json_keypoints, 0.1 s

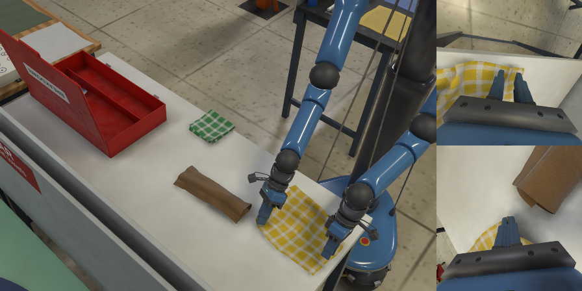R 684 -71 24, 55 6 -84, -51 -77 -39, 2. L 652 168 55, 38 0 -92, 92 1 38, 24. Base. Camera 1457 400 1305, -52 -46 -72, -68 74 3
{"right": {"points": [618.4, -77.9, 123.9, 689.6, -62.3, 27.9, 678.5, -79.2, 19.4]}, "left": {"points": [606.5, 168.0, 165.9, 672.5, 168.0, 63.3, 632.2, 167.6, 46.7]}, "base": [0.0, 0.0, 0.000]}

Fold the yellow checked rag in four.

{"right": {"points": [618.0, -78.1, 124.0, 689.3, -62.2, 28.2, 678.0, -79.6, 19.5]}, "left": {"points": [593.1, 161.2, 189.4, 645.5, 161.1, 80.5, 618.5, 160.9, 71.3]}, "base": [-0.2, 0.0, 0.000]}
